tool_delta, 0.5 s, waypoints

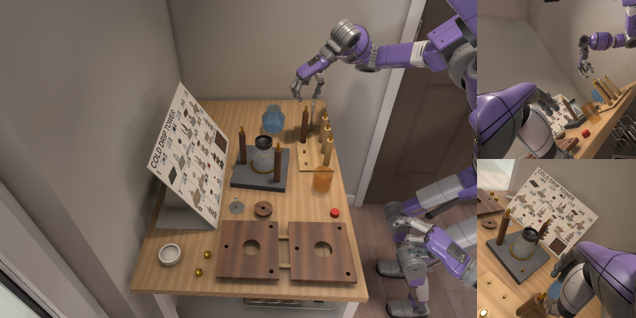R 201 615 965, 0 100 0, -99 0 -11, 36, tips 15 21 124, 24 72 125, 6 73 125, -10 40 66. L 383 732 473, -54 62 57, 43 78 -45, 73, tips 15 -3 125, 24 -91 126, 6 -90 125, -10 -40 66. Base. Camera 827, -4 68 73, 100 5 0

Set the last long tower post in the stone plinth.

R500500576500500501501t500500500i500499500r500500499 L500500500500500500501t500500500i500500500m500500500r500500500 B500500500
